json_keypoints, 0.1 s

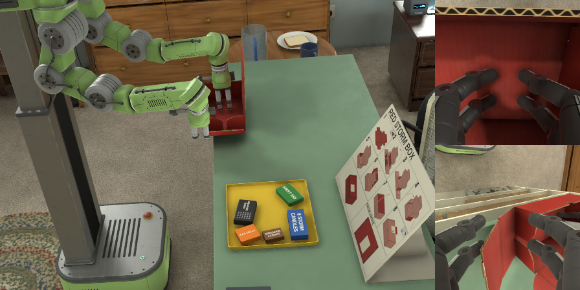R 454 -191 101, 0 56 -83, 1 83 56, 49, tips 18 -33 146, 18 32 146, -18 33 147, -18 -35 146. L 535 57 18, 6 -1 -100, 1 100 -1, 22, tips 18 19 146, 18 -19 146, -18 -21 146, -18 21 147. Base. Camera 572 -1769 1172, -4 81 -59, 100 -1 -8
{"right": {"points": [454.4, -258.6, 199.9, 453.8, -219.9, 81.2, 454.8, -162.4, 120.2], "thumb": [17.9, -33.0, 146.2], "index": [18.4, 32.5, 146.5], "middle": [-18.4, 33.0, 146.6], "ring": [-18.4, -35.0, 146.5]}, "left": {"points": [527.5, 57.4, 137.9, 534.7, 77.9, 18.0, 534.3, 35.6, 18.3], "thumb": [18.4, 19.4, 145.9], "index": [18.4, -19.0, 146.0], "middle": [-18.4, -20.9, 146.4], "ring": [-18.4, 20.7, 146.8]}, "base": [0.0, 0.0, 0.000]}

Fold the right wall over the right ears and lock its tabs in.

{"right": {"points": [460.1, -231.4, 229.7, 455.3, -184.1, 114.2, 457.3, -129.8, 157.1], "index": [18.4, 31.9, 146.6], "middle": [-18.4, 32.6, 146.6], "ring": [-18.4, -31.9, 146.6]}, "left": {"points": [524.8, 60.6, 125.6, 532.5, 85.5, 5.7, 532.0, 34.9, 5.9], "thumb": [18.4, 27.9, 148.9], "index": [18.4, -18.6, 147.0], "middle": [-18.4, -20.6, 147.1], "ring": [-18.4, 21.0, 146.9]}}
